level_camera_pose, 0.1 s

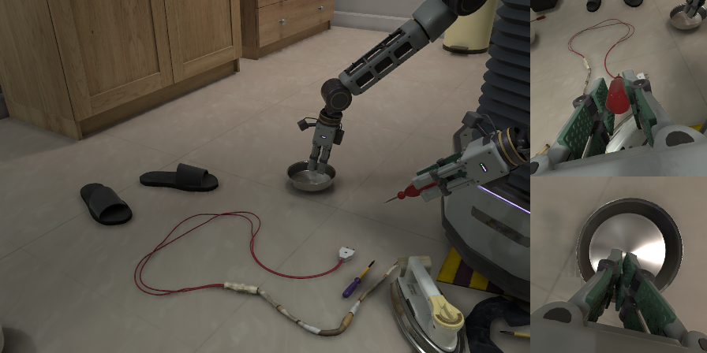R 140 685 1283, -19 98 6, 33 1 94, 5. L 299 467 797, -66 65 39, 51 0 86, 23. Camera 756, -1 49 87, 100 2 0
R535671571481598506533501594005 L575617449434565539551500586023

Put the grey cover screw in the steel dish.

R535675571481598506533501594000 L575617449434564539551500586000
